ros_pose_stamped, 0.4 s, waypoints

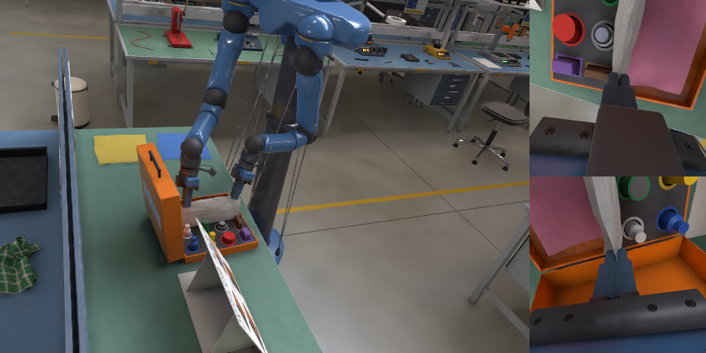R 551 187 951, 12 17 -98, 25 95 19, 2. L 358 239 951, 35 10 -93, -26 -95 -19, 2. Base. Camera 1309 1183 1978, -63 -54 -56, -73 66 18
right_pose: {position: {x: 0.5507, y: 0.1871, z: 0.9511}, orientation: {x: 0.133, y: 0.986, z: 0.091, w: 0.048}}
right_gripper: {position: 0.0025}
left_pose: {position: {x: 0.3578, y: 0.2392, z: 0.9507}, orientation: {x: -0.972, y: 0.147, z: -0.166, w: 0.074}}
left_gripper: {position: 0.0024}
base: {forward: 0.0000, left: 0.0000, turn_left: 0.000}

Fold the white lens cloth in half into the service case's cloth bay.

right_pose: {position: {x: 0.5508, y: 0.1872, z: 0.9397}, orientation: {x: 0.133, y: 0.986, z: 0.086, w: 0.047}}
right_gripper: {position: 0.0000}
left_pose: {position: {x: 0.3581, y: 0.2394, z: 0.9398}, orientation: {x: -0.973, y: 0.146, z: -0.166, w: 0.070}}
left_gripper: {position: 0.0010}
base: {forward: 0.0000, left: -0.0001, turn_left: 0.000}
